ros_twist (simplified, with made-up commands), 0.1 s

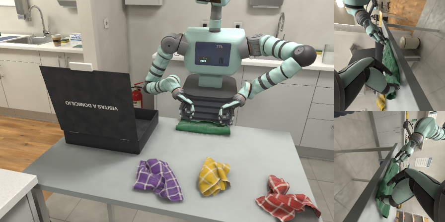R 366 -96 24, 64 0 -77, 14 98 11, 18, tips 13 18 104, 13 61 105, 5 36 60. L 383 98 24, 64 0 -77, -18 97 -15, 16, tips 13 -19 105, 13 -59 106, 6 -36 59. Base. Camera 1502 36 598, -88 -18 -43, -20 98 1

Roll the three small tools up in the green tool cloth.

right_twist: {linear: {x: -0.003, y: 0.000, z: 0.038}, angular: {x: 0.04, y: 0.18, z: 0.00}}
right_gripper: {position: 0.019}
right_thumb: {thumb_x: -0.010, thumb_y: 0.011, thumb_z: 0.005}
right_index: {index_x: 0.000, index_y: 0.000, index_z: 0.000}
right_middle: {middle_x: 0.000, middle_y: 0.000, middle_z: 0.000}
left_twist: {linear: {x: 0.002, y: 0.005, z: 0.039}, angular: {x: 0.00, y: 0.17, z: 0.00}}
left_gripper: {position: 0.017}
left_thumb: {thumb_x: 0.000, thumb_y: 0.000, thumb_z: 0.000}
left_index: {index_x: 0.000, index_y: 0.000, index_z: 0.000}
left_middle: {middle_x: 0.000, middle_y: 0.000, middle_z: 0.000}
cmd_vel: {linear: {x: 0.000, y: 0.000}, angular: {z: 0.00}}
